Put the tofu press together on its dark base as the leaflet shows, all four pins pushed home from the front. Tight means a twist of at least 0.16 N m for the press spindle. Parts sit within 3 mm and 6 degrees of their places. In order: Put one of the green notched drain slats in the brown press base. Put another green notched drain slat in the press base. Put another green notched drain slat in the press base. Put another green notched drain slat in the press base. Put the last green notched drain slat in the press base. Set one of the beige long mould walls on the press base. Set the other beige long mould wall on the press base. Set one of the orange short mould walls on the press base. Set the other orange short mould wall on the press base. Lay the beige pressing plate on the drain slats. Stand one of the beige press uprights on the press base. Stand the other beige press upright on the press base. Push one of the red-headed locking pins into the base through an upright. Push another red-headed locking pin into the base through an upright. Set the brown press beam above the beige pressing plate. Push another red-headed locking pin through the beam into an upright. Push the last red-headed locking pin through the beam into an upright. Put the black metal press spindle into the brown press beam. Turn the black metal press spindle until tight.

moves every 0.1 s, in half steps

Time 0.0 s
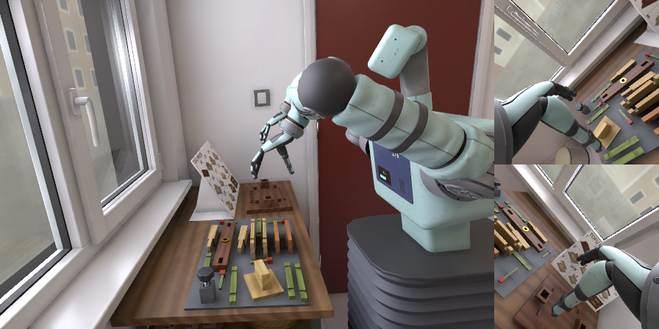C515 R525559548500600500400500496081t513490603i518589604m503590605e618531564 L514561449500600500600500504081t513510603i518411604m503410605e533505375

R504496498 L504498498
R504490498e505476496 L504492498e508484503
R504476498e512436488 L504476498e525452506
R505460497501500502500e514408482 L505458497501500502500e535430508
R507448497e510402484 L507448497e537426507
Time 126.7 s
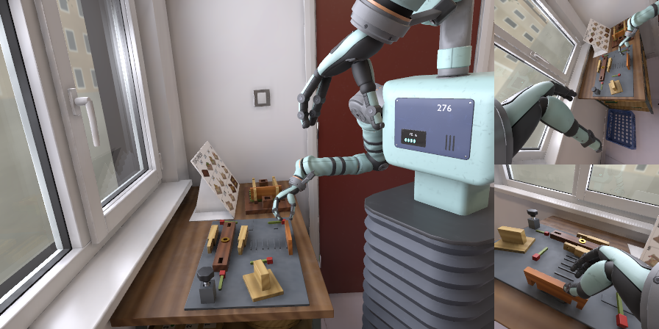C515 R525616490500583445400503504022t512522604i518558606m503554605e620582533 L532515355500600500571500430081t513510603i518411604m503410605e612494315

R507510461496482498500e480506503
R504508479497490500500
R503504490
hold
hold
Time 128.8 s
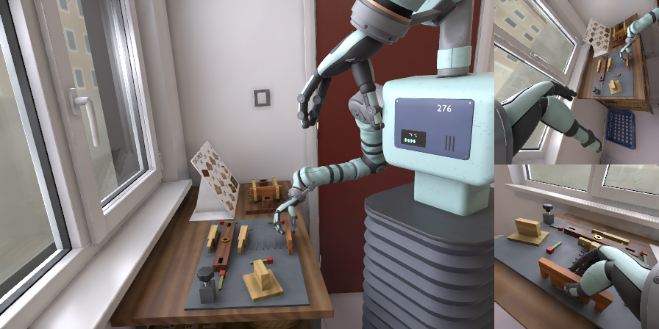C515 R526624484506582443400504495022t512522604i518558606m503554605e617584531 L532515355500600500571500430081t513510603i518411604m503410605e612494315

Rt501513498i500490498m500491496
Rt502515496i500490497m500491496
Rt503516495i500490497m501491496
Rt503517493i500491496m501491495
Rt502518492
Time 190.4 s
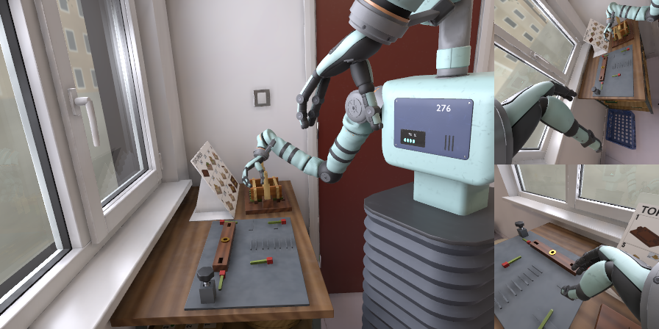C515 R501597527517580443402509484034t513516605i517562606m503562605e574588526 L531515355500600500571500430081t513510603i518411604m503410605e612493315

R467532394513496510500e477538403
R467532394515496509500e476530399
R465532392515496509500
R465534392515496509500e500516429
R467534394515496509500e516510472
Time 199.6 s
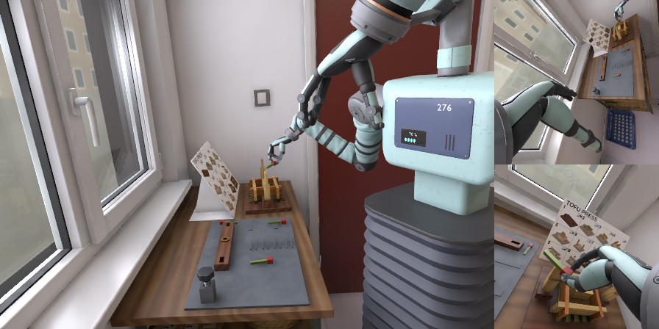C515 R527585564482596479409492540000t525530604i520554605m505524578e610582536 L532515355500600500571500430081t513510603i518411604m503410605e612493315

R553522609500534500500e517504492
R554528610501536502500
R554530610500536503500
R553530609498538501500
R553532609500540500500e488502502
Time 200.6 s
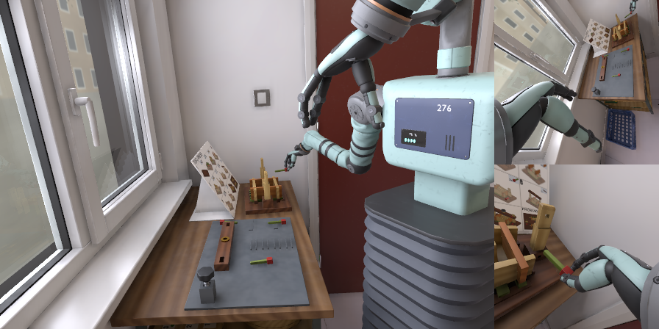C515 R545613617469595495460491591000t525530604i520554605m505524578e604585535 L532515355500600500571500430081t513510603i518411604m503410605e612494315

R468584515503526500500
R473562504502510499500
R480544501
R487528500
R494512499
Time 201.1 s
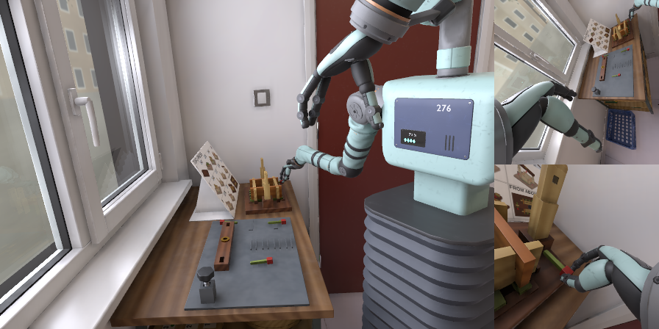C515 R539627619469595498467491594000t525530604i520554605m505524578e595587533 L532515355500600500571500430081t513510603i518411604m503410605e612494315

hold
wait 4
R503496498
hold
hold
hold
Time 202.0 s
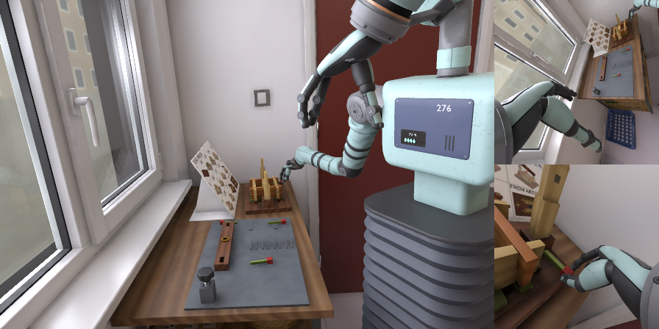C515 R539627618469595499467491594000t525530604i520554605m505524578e595587533 L532515355500600500571500430081t513510603i518411604m503410605e612494315

R500496497498504501500
R498496497500510503500
R496496498500512503500
R493496498498506501500
R492496499
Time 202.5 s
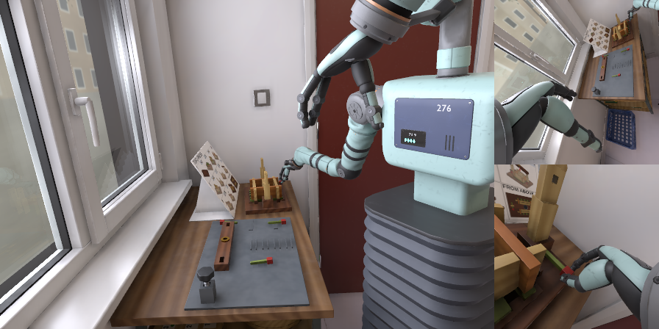C515 R537627618468595500474491596000t525530604i520554605m505524578e593588531 L532515355500600500571500430081t513510603i518411604m503410605e612494315

R492496499
R493496498
R492496499
hold
hold
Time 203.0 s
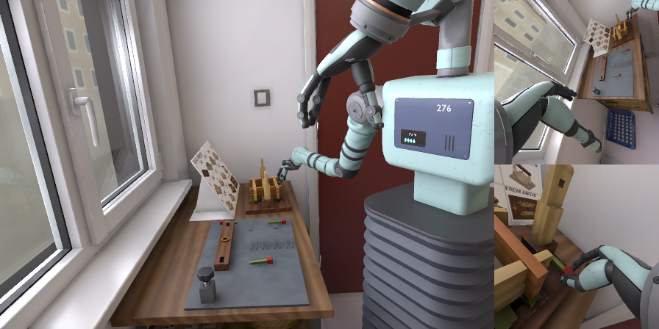C515 R535627618468595499474492596000t525530604i520554605m505524578e591588532 L532515355500600500571500430081t513510603i518411604m503410605e612494315

hold
R500494500
R494496499
R492496499
R490496500
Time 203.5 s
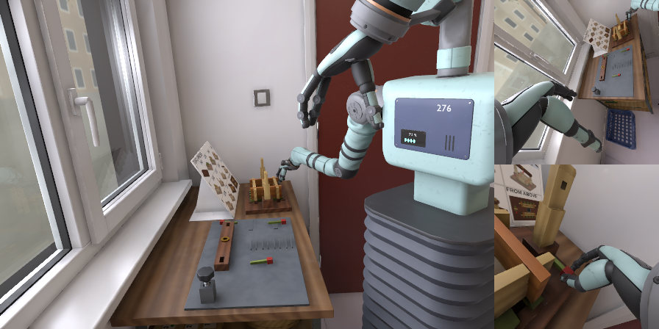C515 R533627618468595500474492596000t525530604i520554605m505524578e590588532 L532515355500600500571500430081t513510603i518411604m503410605e612494315

R493496501
R499496498
hold
hold
hold
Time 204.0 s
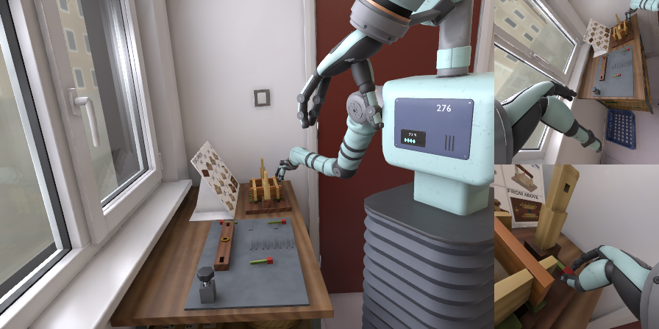C515 R532627618468595500473492596000t525530604i520554605m505524578e590587532 L532515355500600500571500430081t513510603i518411604m503410605e612494315

Rt503495500i500503500
Rt505495499
Rt505496499i499503500
Rt501496500i499503500
Rt496497501i499504500
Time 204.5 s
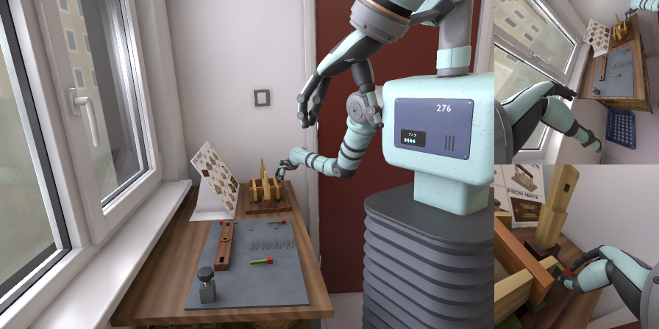C515 R532627618468595500473492596003t529525603i519558605m505524578e590587532 L532515355500600500571500430081t513510603i518411604m503410605e612494315

Rt494498501
Rt495499501
Rt497499501i499500501
hold
Rt499500500
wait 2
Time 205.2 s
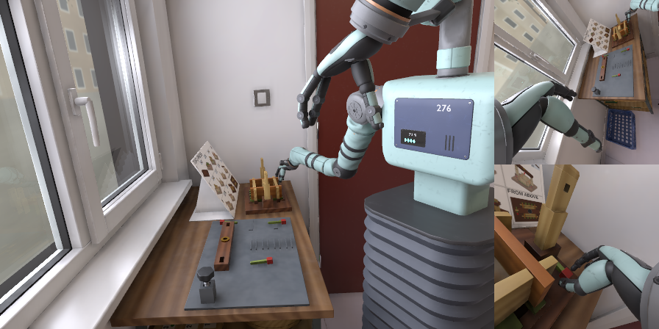C515 R532627618468595499473492596006t523523604i518560606m505524578e590587532 L532515355500600500571500430081t513510603i518411604m503410605e612494315

R508498501
R516498500e503502495
R520498499
R518500501
R513500507
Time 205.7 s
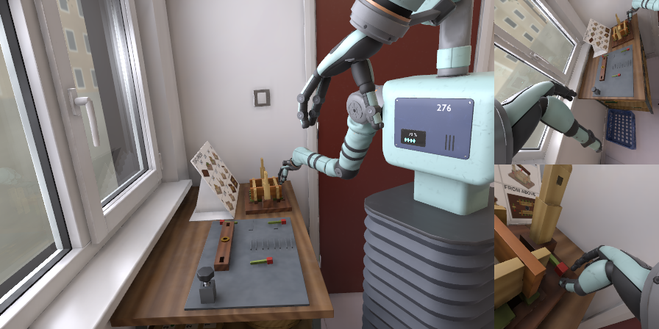C515 R536628618468595499473492596006t523523604i518560606m505524578e591588532 L532515355500600500571500430081t513510603i518411604m503410605e612493315

R508498514
R504496518
R500496516
R495496509
R491496502
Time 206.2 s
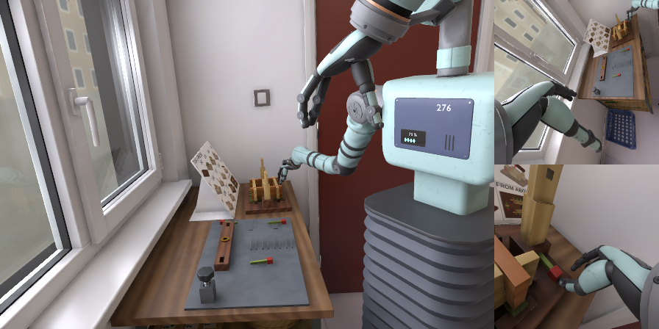C515 R535628622468595499473492596006t523523604i518560606m505524578e590585535 L532515355500600500571500430081t513510603i518411604m503410605e612493315

R489496499
R489496499
R484494500
R480494501
R478494502
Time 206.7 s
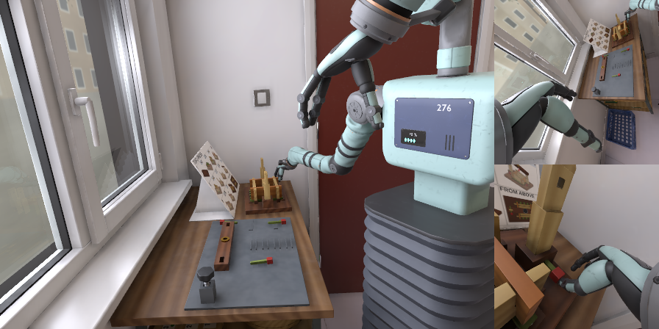C515 R530627622468595499473492596006t523523604i518560606m505524578e587584536 L532515355500600500571500430081t513510603i518411604m503410605e612493315

R480494501
R482494499
R484496500
R490496500
R494494499
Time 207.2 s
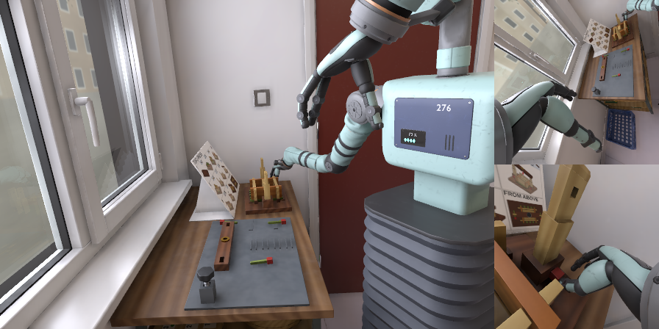C515 R526627623468595499473492596006t523523604i518560606m505524578e583583537 L531515355500600500571500430081t513510603i518411604m503410605e612493315

hold
hold
hold
Rt501500501
R502492499t500500501
R502476499
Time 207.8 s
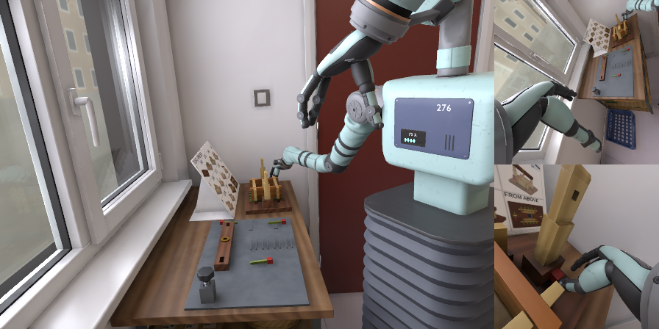C515 R525626622468595499473492596007t523523605i518560606m505524578e583583537 L532515355500600500571500430081t513510603i518411604m503410605e612493315

R502456499t501500499
R502430499t501498499
R501406494t500500499
R496388488
R489380480499500498500e474490506
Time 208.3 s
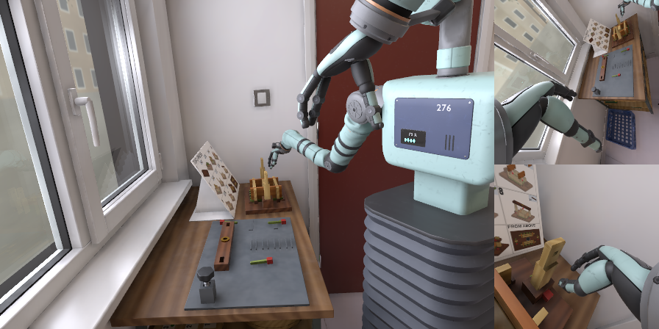C515 R524603621468595500474491596007t523522604i518560606m505524578e583582538 L532515355500600500571500430081t513510603i518411604m503410605e612493315

R480384465499500496500
R468396446499500496500
R453424425501500494500
R443456405499500493500
R435478396498500491500
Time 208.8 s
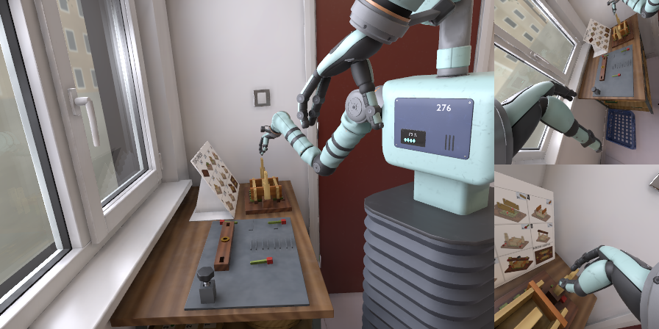C515 R512583602473596500474493596007t523523604i518560606m505524578e570583532 L531515355500600500571500430081t513510603i518411604m503410605e612493315

R434490394498500488500
R433500393498500488500
R433508393498500488500
R435514396499500486500e457506440
R435522396499500486500e462504443
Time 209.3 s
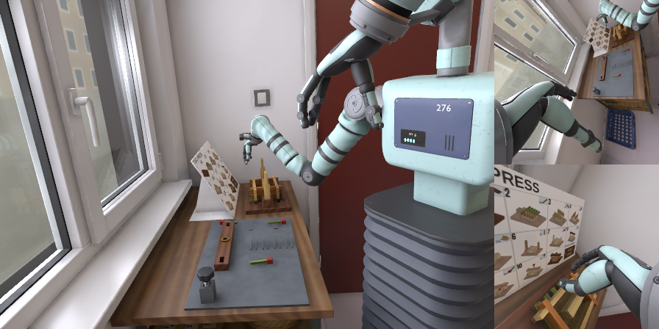C515 R493586572486599500474496596007t523523604i518560606m505524578e556586516 L532515355500600500571500430081t513510603i518411604m503410605e612493315

R437532399499500486500e464500442
R439538400498500484500e464496442
R440544402498500481500e465490446
R440550405499502480500e465486449
R442554408499502480500e463482453
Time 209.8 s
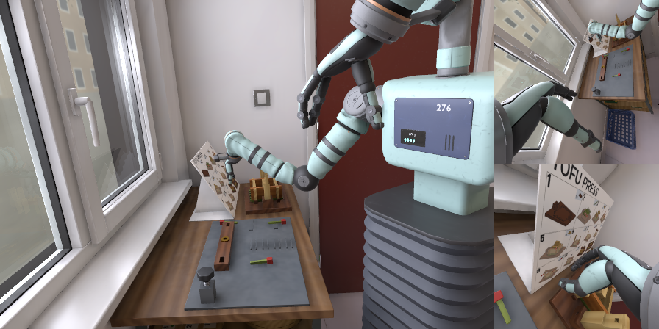C515 R476599545504600500475501597007t523523604i518560606m505524578e546584500 L532515355500600500571500430081t513510603i518411604m503410605e612493315

R446562413498500478500e460478460
R455578431498500478500e464474475
R467590449499502480500e468472489
R482580471497502487500
R494564489498500494500
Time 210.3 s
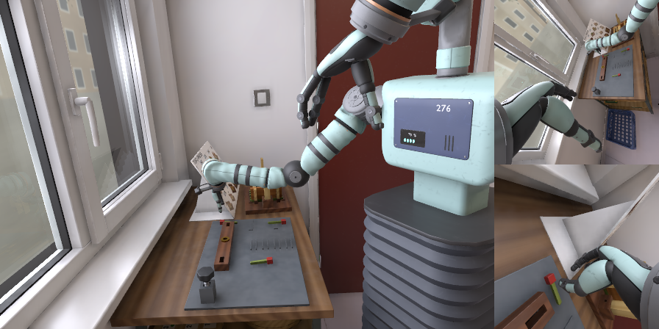C515 R466621530522598499477506597007t523523604i518560606m505524578e537578494 L531515355500600500571500430081t513510603i518411604m503410605e612493315

R500544497
R503528500
R503512500
hold
R502498499
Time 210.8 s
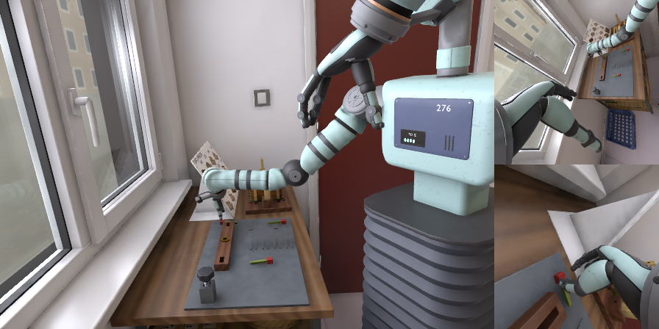C515 R466627530522598499477507597007t523523604i518560606m505524578e537577495 L532515355500600500571500430081t513510603i518411604m503410605e612493315

hold
Rt500495500m500502499
Rm500501499
Rm500501499
Rm500500498
hold
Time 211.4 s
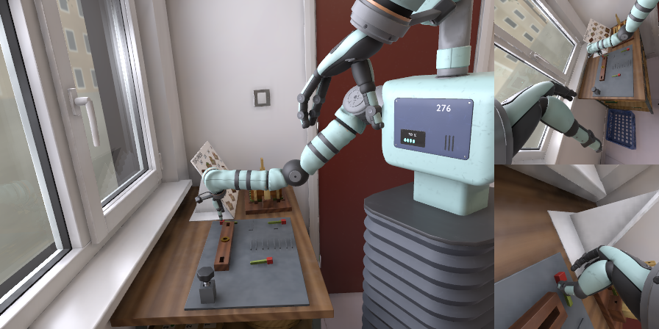C515 R466627530522598499477507597012t523518604i518560606m505525575e537577495 L532515355500600500571500430081t513510603i518411604m503410605e612493315

Rm500500498
Rm500500498
hold
Rm500501498
hold
R503496500m500501498
Rm500500498
Rm500500498
R503498500m500500498
R504510499500498500500m500501498
R504522499500496500500
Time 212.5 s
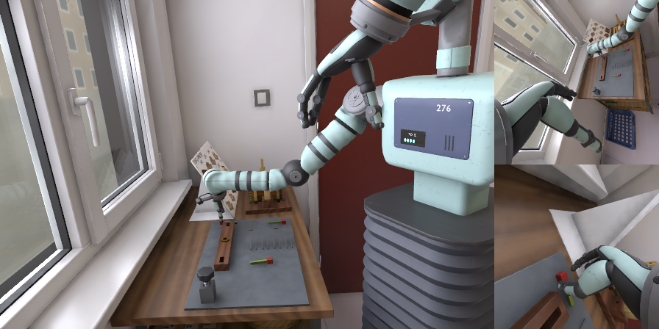C515 R467629530522598499476507597013t523518604i518560606m505526569e537577496 L532515355500600500571500430081t513510603i518411604m503410605e612493315

R504522499500496500500m500501498
R504516499498498501500
Rm500501498
Rm500501498
R503496500
Rm500501498
Rt500505500i500495499m500501498
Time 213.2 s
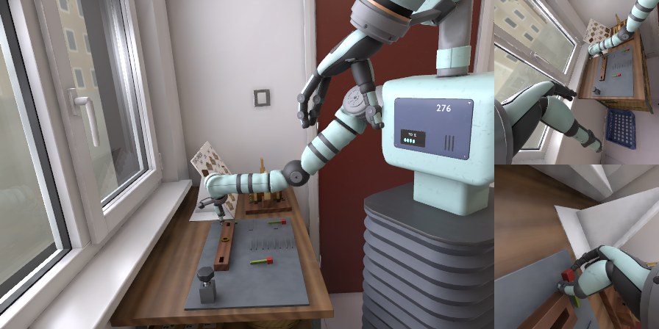C515 R467633530522598498474507596014t523518604i518560606m505528566e537578496 L532515355500600500571500430081t513510603i518411604m503410605e612493315

Rt498506501i501494499
Rt499508500i501493499
Rt499509499i500493499
Rt500510498i500494498
Rt501511498i499494498
